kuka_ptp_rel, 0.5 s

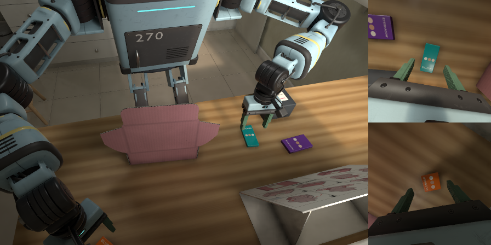R joints 99 38 -81 64 82 -70 -15, 652 -298 74, 17 14 -98, 64 -77 0, 84. L joints 101 60 -97 125 68 -76 60, 407 255 71, 9 -2 -100, -14 -99 1, 73. Torso joints 415. Base. Camera 819 -146 683, -61 20 -77, 27 96 3

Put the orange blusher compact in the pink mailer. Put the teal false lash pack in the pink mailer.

R: PTP_REL {A1 -3.46, A2 -2.53, A3 0.25, A4 -4.94, A5 -0.97, A6 3.47, A7 -2.54}
L: PTP_REL {A1 -4.25, A2 -1.47, A3 -1.46, A4 -3.18, A5 -4.47, A6 3.51, A7 -0.53}
SET_base({forward 0.4, left 0.0, turn_left 0.01})
